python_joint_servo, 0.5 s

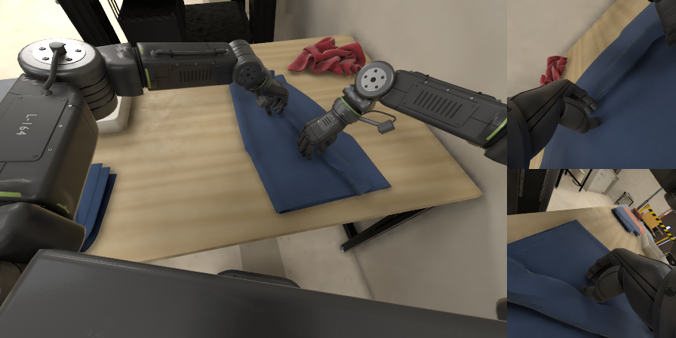R joints 81 42 -90 95 118 -71 -73, 458 -98 22, 0 0 -100, -48 88 0, 13, tips 13 27 105, 18 52 105, 3 52 105, -10 53 102, -24 55 92. L joints 90 25 -102 83 83 -41 7, 599 16 20, 5 4 -100, -60 80 0, 13, tips 12 -27 104, 17 -52 105, 3 -53 106, -10 -53 102, -23 -55 92. Torso joints 606. Base. Head 8 58. Camera 122 10 461, 52 7 -85, 14 -99 0
right.servo_j([1.419, 0.729, -1.564, 1.656, 2.061, -1.243, -1.265])
right.gripper.move(0.013)
right.move_thumb(0.013, 0.027, 0.105)
right.move_index(0.018, 0.052, 0.105)
right.move_middle(0.003, 0.052, 0.105)
right.move_ring(-0.010, 0.053, 0.102)
right.move_little(-0.024, 0.055, 0.092)
left.servo_j([1.572, 0.445, -1.787, 1.442, 1.452, -0.722, 0.129])
left.gripper.move(0.013)
left.move_thumb(0.012, -0.027, 0.104)
left.move_index(0.017, -0.052, 0.105)
left.move_middle(0.003, -0.053, 0.106)
left.move_ring(-0.010, -0.053, 0.102)
left.move_little(-0.023, -0.055, 0.092)
torso.move(0.606)
base.move(0.000, 0.000, 0.000)
head.move(0.141, 1.013)

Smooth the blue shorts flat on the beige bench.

right.servo_j([1.464, 0.786, -1.620, 1.567, 2.130, -1.262, -1.378])
right.move_thumb(0.013, 0.026, 0.105)
right.move_index(0.018, 0.052, 0.106)
right.move_middle(0.003, 0.052, 0.106)
left.servo_j([1.556, 0.272, -1.771, 1.243, 1.460, -0.741, 0.109])
left.gripper.move(0.014)
left.move_thumb(0.012, -0.026, 0.104)
left.move_little(-0.023, -0.054, 0.092)
head.move(0.144, 1.012)
